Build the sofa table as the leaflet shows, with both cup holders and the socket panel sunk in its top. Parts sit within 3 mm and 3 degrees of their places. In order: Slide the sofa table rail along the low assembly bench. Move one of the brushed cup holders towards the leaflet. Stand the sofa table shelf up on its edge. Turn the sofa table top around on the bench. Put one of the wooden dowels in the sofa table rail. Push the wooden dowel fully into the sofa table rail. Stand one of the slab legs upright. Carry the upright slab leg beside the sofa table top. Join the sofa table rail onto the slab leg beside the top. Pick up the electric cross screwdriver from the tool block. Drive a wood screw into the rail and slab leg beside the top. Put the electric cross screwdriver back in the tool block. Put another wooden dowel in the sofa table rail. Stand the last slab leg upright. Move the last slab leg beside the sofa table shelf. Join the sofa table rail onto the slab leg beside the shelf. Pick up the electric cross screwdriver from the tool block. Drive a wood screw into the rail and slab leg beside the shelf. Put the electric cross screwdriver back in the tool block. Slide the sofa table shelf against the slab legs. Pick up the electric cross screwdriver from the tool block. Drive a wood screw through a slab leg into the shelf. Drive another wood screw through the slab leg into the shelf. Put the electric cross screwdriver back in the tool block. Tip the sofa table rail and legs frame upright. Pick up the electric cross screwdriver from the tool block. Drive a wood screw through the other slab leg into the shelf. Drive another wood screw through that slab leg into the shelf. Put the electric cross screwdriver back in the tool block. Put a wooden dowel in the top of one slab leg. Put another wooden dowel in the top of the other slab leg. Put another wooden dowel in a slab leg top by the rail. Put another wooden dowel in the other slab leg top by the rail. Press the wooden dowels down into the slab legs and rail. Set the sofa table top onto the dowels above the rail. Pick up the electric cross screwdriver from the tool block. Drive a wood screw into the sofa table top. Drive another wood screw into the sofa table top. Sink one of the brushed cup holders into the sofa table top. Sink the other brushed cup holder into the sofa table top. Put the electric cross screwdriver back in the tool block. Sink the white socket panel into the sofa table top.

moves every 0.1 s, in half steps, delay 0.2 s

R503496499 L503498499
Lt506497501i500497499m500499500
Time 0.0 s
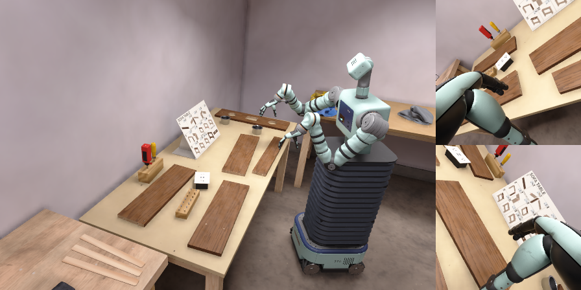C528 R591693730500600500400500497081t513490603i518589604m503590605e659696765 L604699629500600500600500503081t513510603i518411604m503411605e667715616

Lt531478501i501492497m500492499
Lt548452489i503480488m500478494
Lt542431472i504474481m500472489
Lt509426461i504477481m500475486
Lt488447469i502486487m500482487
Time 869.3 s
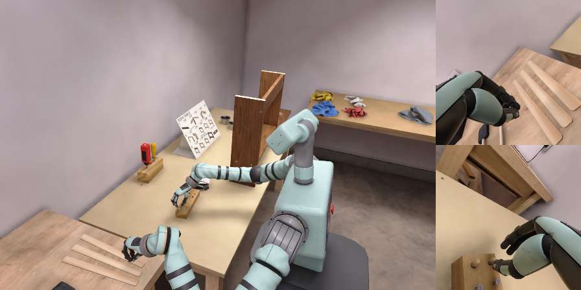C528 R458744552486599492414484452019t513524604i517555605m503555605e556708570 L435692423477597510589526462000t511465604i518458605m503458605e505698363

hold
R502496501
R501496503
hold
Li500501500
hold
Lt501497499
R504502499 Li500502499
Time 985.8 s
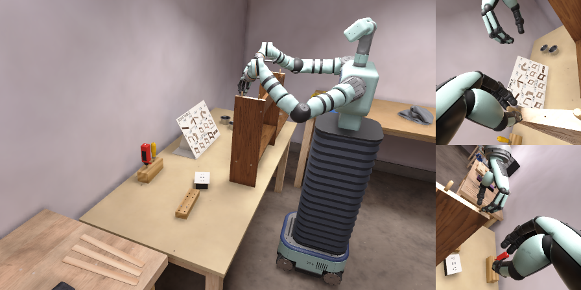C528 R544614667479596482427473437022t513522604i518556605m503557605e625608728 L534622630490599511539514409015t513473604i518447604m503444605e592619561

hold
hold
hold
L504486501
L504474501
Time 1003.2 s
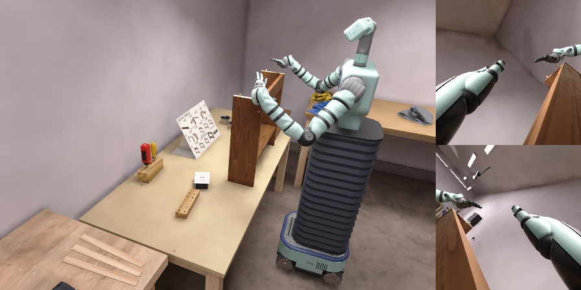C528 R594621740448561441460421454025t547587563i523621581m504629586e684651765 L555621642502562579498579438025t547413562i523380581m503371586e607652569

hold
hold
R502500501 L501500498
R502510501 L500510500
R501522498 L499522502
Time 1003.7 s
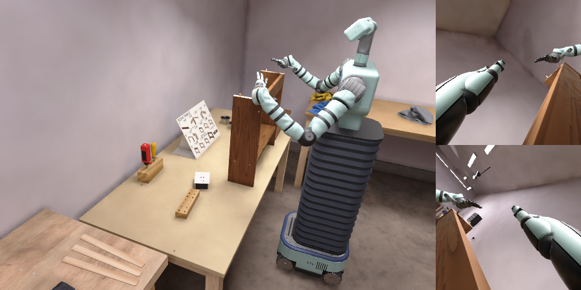C528 R594621740448561441460421454025t547587563i523621581m504629586e684651765 L556621642502562579498579438025t547413562i523380581m503371586e607653569

R501532498500502500500 L497532501
R500536500 L496536501500502500500
R500530500 L497530501
R500522500 L500522500
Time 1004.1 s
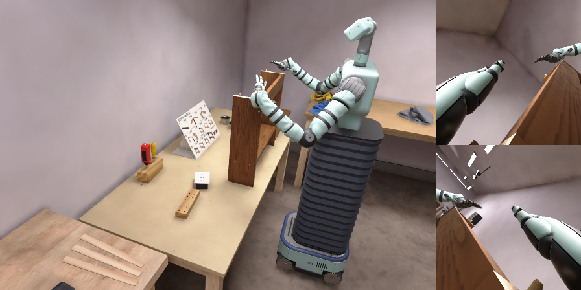C528 R594626740447561441459421454025t547587563i523621581m504629586e685654763 L555626642502562579499579438025t547413562i523380581m503371586e608655570

R502518501 L501518498
R503516499 L503514499
R503514499 L502516501
R500520500500500500500 L501520503
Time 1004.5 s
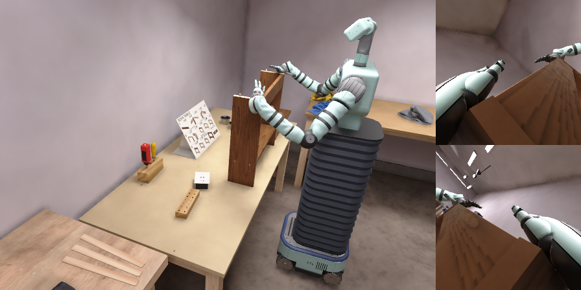C528 R594632740447561441459421454025t547587563i523621581m504629586e686656761 L554632642503562579498579438025t547413562i523380581m503371586e610657571

R496522499 L501522504
R494524498 L498526506
R492526498 L498528508
R490528497 L497528510
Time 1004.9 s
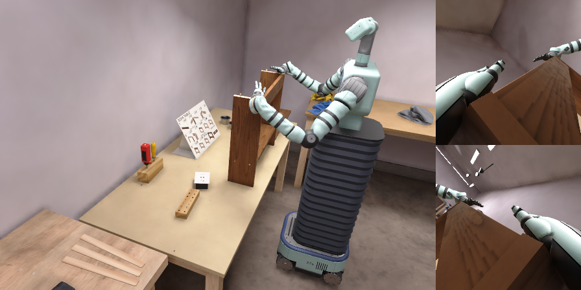C528 R595633741448563443458423452025t547587563i523621581m504629586e686656762 L555633641503564577497577436025t547413562i523380581m503371586e609656571

R490530497 L496528511
L496528513t499499500
R489528496 L496528513t498499501
Lt499500501
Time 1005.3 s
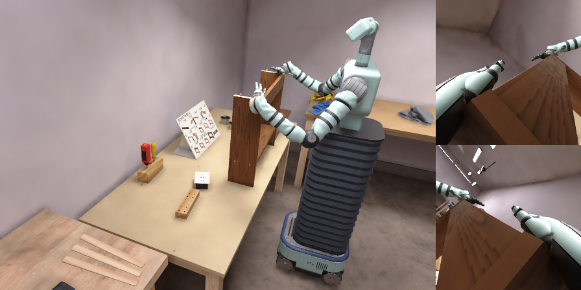C528 R595634741449565444457424451025t547587563i523621581m504629586e687655762 L555634640503566575497575434025t547413562i523380581m503371586e609655570

Lt500500501
Lt501500500
hold
R487528496 L495528515t499500500
Lt502501500
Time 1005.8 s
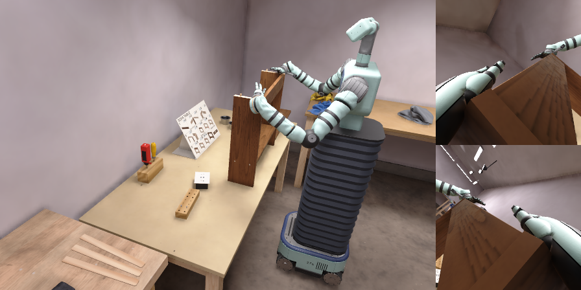C528 R595635741450566444457425450025t547587563i523621581m504629586e687655763 L555635640503567574497574433025t546413563i523380581m503371586e609655570

R487530496t499500499 L495530515t501500500
R487532496 L493532515
R487534496 L493534515
Rt502499500 Lt501500500
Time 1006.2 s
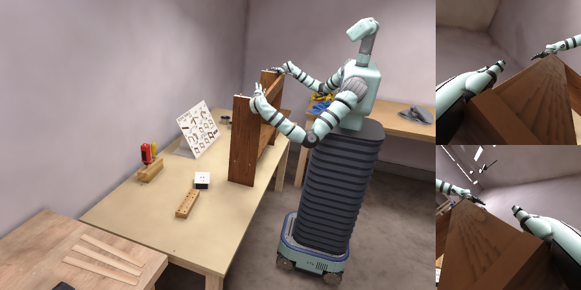C528 R595635741450566445457425450025t546588562i523621581m504629586e687655763 L555635640503567574497574433025t548413563i523380581m503371586e609655570

R490504505500500500500t503499500 L490502505501500498500t501500500
Rt504499500
R490502499489500507500t499501500 Lt501500500
Rt499500500 Lt499500500
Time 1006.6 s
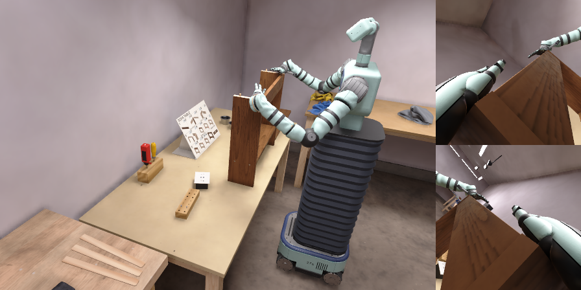C528 R595635742453571448454430446026t547587562i523621581m504629586e687652765 L554635640503571570497570429025t548413563i523380581m503371586e608653568

L504502501506500500500t499500500
Rt499500501 Lt499500500
Rt502499501 Lt498499500
R497502501
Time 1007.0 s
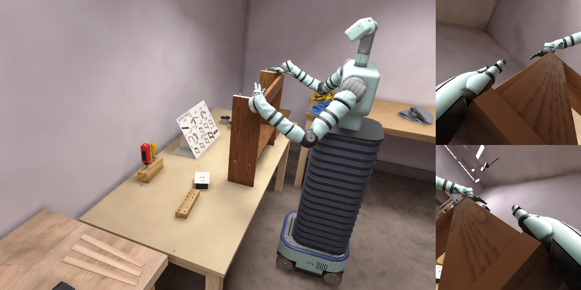C528 R595635742451568446455427448026t547587562i523621581m504629586e687654764 L554635640503568573497573432026t548414562i523380581m503371586e608654569

R498496499497500503500t500501500 L501496503504500499500t498499500
R499486497494500504500t498501500 L501486503506500500500t500500499
R501472496492500506500t496502500 L503474503509500499500
R502460494492502506500t498501500 L506462502511500499500t501500500
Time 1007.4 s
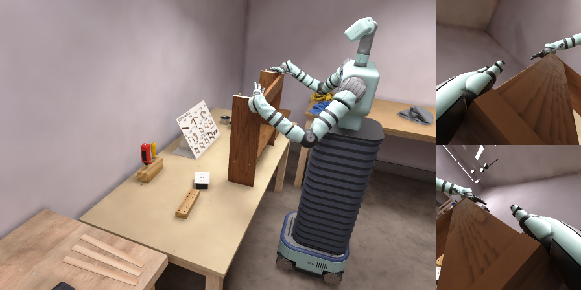C528 R594634742451567445456426449026t549586563i523621581m504629586e687654764 L554634641503567574497574433024t546412563i523380581m503371586e608654569

R504456493492502506500 L508454501510500501500
R506456494494500506500t499500500 L510454501508498501500
R506464496494500506500 L508464502506498500500
R503474497t501500500 L504476501506500500500
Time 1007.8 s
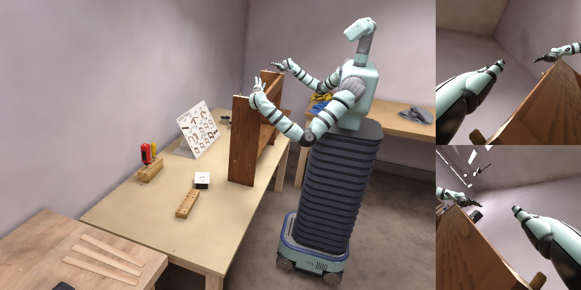C528 R594626741448562441458422454025t546587563i523621581m504629586e686653764 L554626641503562578497578438025t547413562i523380581m503371586e608654570

R501486498497500501500 L502488501
hold
L503498499
hold
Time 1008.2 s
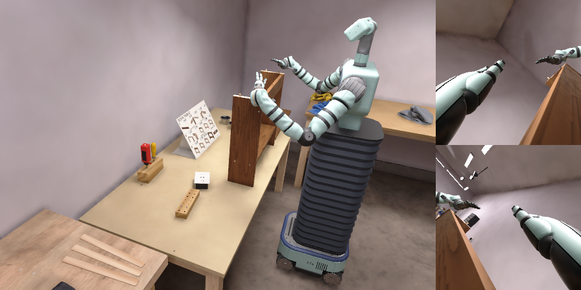C528 R594621740446559440460419456025t547587563i523621581m504629586e685652764 L555622642503560580498580440025t547413562i523380581m503371586e607653570

hold
R503502499504498499500 L503500499496502501500
R498506499508498494500 L499506502491502501500
R494512498514496490500 L496512505483504501500
R493518496519494485500 L498516508474506502500
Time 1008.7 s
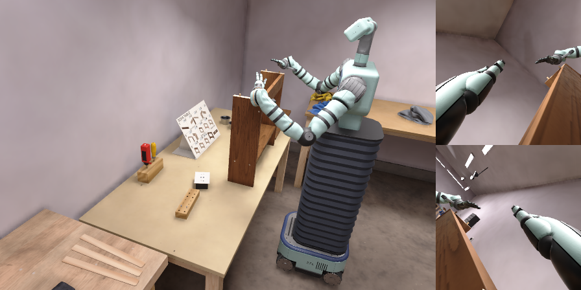C528 R594622740447560440460420455025t547587563i523621581m504629586e684652764 L555622642503561579497579439025t547413562i523380581m503371586e606652570

R491520495523492482500 L498520508472506503500
R492522498523492480500 L498522508472506503500
R494520498522494484500 L496520505474506502500
R496518499519496487500 L499518504479506501500
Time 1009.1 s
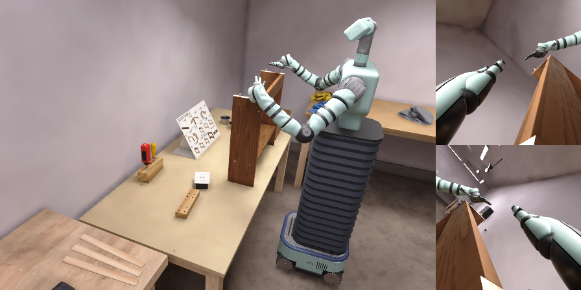C528 R592627740457573447455432443025t547587563i523621581m504629586e682646768 L554627643505573568494568427025t547413562i523380581m503371586e602647568

R499518497511498491500 L501516503487504502500
R501516498 L502516501493500502500
R501510498 L503510499
R503506499 L503506499
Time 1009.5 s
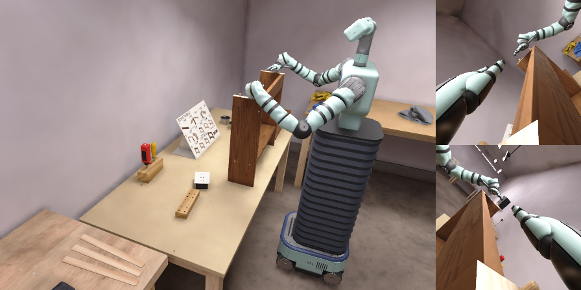C528 R591632740467583456450445433025t547587563i523621581m504629586e680641771 L553632644507583555489555417025t547413562i523380581m503371586e599642568

hold
hold
hold
hold
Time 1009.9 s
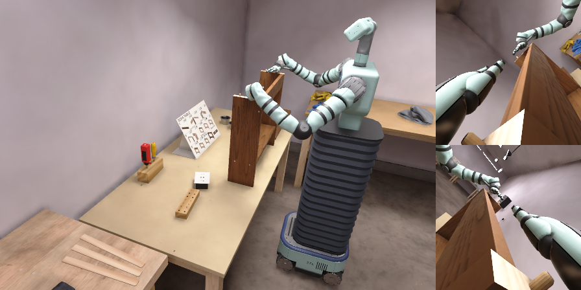C528 R591634740467584456450445433025t547587563i523621581m504629586e680642770 L553634644506584554490554417025t547413562i523380581m503371586e600643568

hold
R501498498
L501498498
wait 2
R502502501 L502502501
R502506501 L502506501
R503508499 L503508499
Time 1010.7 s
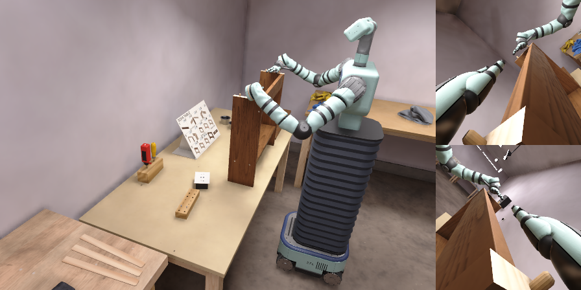C528 R591634740467584456450445433025t547587563i523621581m504629586e680642770 L552634644506584554490554417025t547413562i523380581m503371586e600643568

R501510498 L502510501
R501510498 L501510503
R499508497 L501508503
R499510497 L501512503
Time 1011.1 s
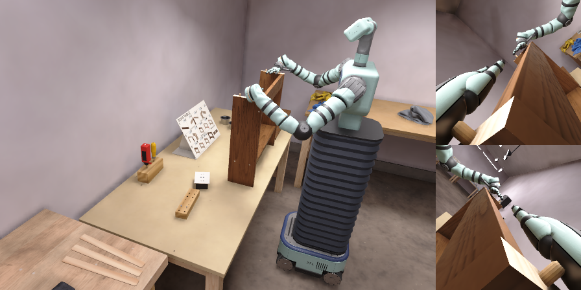C528 R590637740467584456450445433025t547587563i523621581m504629586e680643770 L552637644506584554490554417025t547413562i523380581m503371586e600644568

R497514497500500500500 L501516504
R495516496 L498518506503500499500
R494514494 L499522508
R496514494 L501520509
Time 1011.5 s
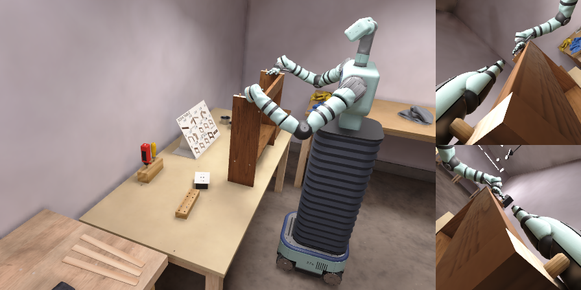C528 R590638740469584457450446432025t547587563i523621581m504629586e679643770 L552637644506585552489553416025t547413562i523380581m503371586e600644569

R494516494 L501520509
R494516494
hold
hold
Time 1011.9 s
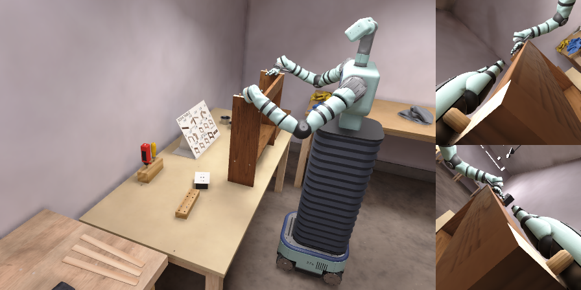C528 R590639740468585458450447431025t547587563i523621581m504629586e679643770 L551639644508585551488552415025t547413562i523380581m503371586e599643570

R496506492 L502504507
R496494492 L504494508
R497480491 L504480506
R504470495 L508470501
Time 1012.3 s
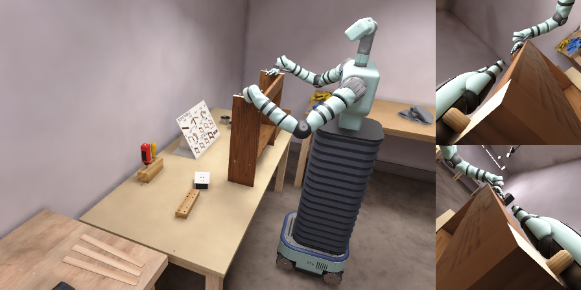C528 R590639740468585458449448431025t547587563i523621581m504629586e679643770 L551639645508585552488552415025t547413562i523380581m503371586e599643570

R518472497 L516472495
R523482495 L520482492e506504496
R518494497 L515494492
R507504498 L506504496
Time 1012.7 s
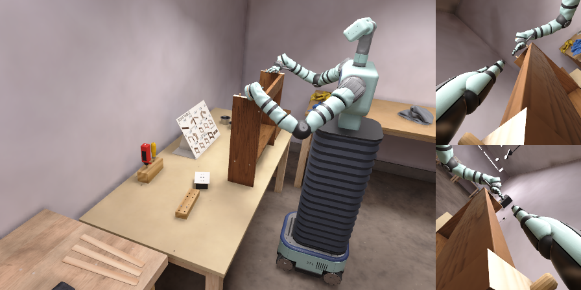C528 R590634739467584457450446433025t547587563i523621581m504629586e679642771 L553634645507584554489554416025t547413562i523380581m503371586e599643568

R501508498 L501508498
R498510499 L500508500
R501506498 L502506501
R503504497 L504504501
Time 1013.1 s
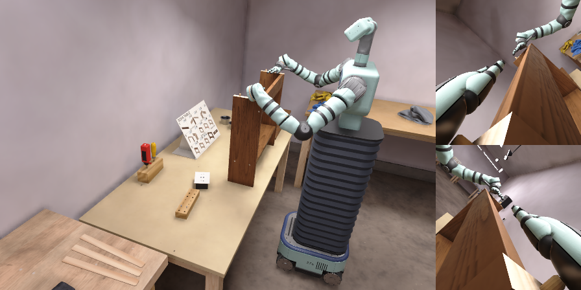C528 R592636739467584456450445433025t547587563i523621581m504629586e681642770 L554635644507584554490554417025t547413562i523380581m503371586e601644568

L504504501
hold
hold
R501504498 L502504501
